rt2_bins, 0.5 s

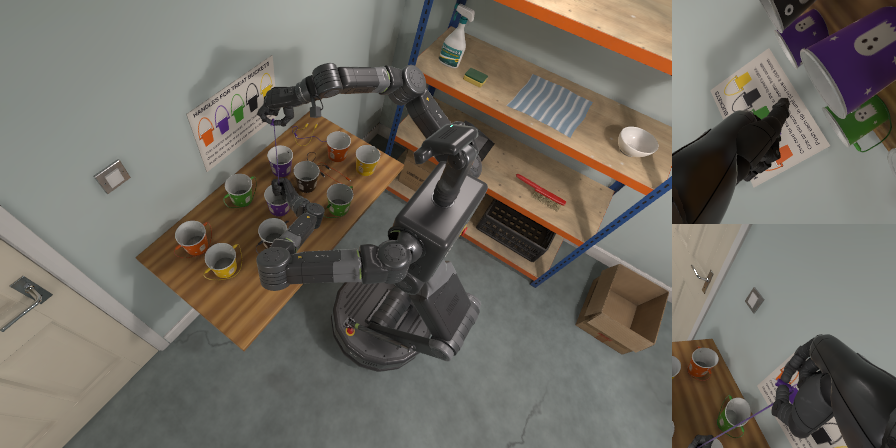R 532 139 1323, 25 18 -95, 78 55 31, 0, tips 18 36 106, 19 54 108, 6 45 62, -10 43 56, -22 42 51. L 565 173 993, 86 50 -12, -50 87 0, 0, tips 59 -98 79, 21 -42 63, 5 -40 64, -10 -38 59, -24 -37 54. Base. Camera -79 730 2143, 26 -45 -85, -80 -60 7

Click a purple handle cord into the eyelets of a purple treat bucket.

0 128 128 133 128 128 128 254 128 128 128 128 128 128 128 128 128 128 128 128 128 128 128 128 128 128 128 128 128 254 128 128 128 128 128 128 128 128 128 128 128 128 128 128 128 128 128 128
